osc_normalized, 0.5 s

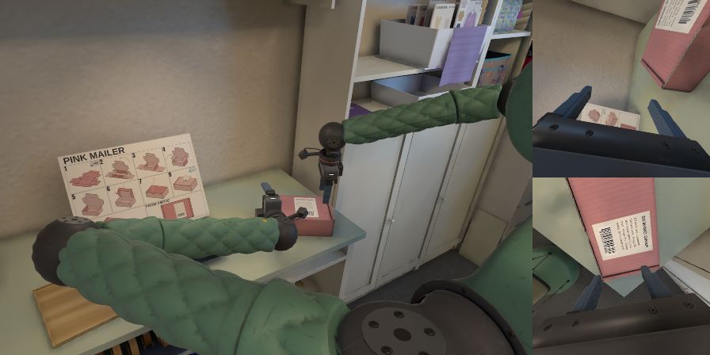R 804 -173 140, 4 -1 -100, 91 -42 5, 68. L 817 41 149, 96 -22 -16, -15 6 -99, 100. Base. Camera -66 473 782, 78 -39 -49, -42 -91 4

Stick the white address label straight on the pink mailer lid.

[-0.220, -0.490, 0.170, 0.008, -0.005, -0.012, -0.73, -0.002, -0.007, 0.002, 0.000, 0.000, 0.000, -0.81, 0.000, 0.000, 0.000]
